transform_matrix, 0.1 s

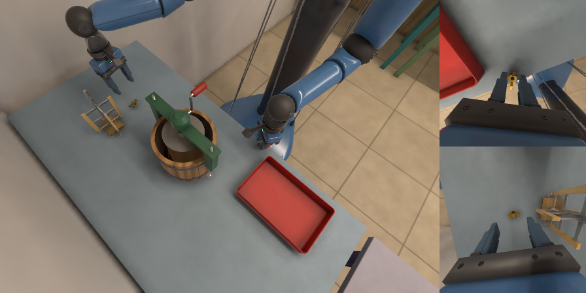R 584 -327 120, -3 17 -98, 98 21 0, 60. L 363 169 29, 0 0 -100, -57 -82 -1, 26. Base. Camera 748 263 739, -33 -25 -91, -68 73 5
right matrix: -0.208 0.978 -0.035 0.584 0.963 0.210 0.171 -0.327 0.174 0.002 -0.985 0.120; gripper: 0.060
left matrix: 0.818 -0.575 0.003 0.363 -0.575 -0.818 0.004 0.169 0.001 -0.005 -1.000 0.029; gripper: 0.026
base: 0.000 0.000 0.000

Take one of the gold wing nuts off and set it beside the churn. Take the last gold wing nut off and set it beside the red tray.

right matrix: -0.208 0.978 -0.034 0.584 0.963 0.210 0.170 -0.327 0.174 0.002 -0.985 0.100
left matrix: 0.819 -0.573 0.001 0.363 -0.573 -0.819 0.004 0.169 -0.001 -0.004 -1.000 0.029
